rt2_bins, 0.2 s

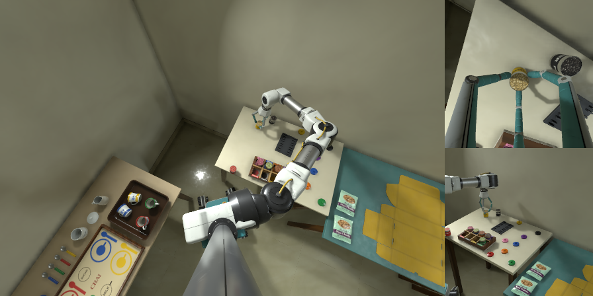R 558 -439 61, 0 0 -100, -65 -76 0, 45, tips 0 -27 200, 26 15 199, -25 14 200. Base. Camera 35 -25 1142, 35 -9 -93, -25 -97 0

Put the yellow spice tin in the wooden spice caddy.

0 128 128 126 128 128 128 216 128 130 128 126 127 128 128 127 128 128 128 128
